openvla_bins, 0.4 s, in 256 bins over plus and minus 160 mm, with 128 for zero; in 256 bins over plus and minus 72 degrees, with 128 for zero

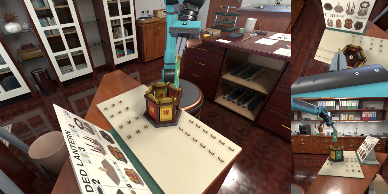R 129 -166 565, -23 97 4, -89 -23 40, 3. Base. Camera 546, -5 -81 -58

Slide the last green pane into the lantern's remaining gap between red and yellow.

132 141 137 127 126 128 0 128 128 128
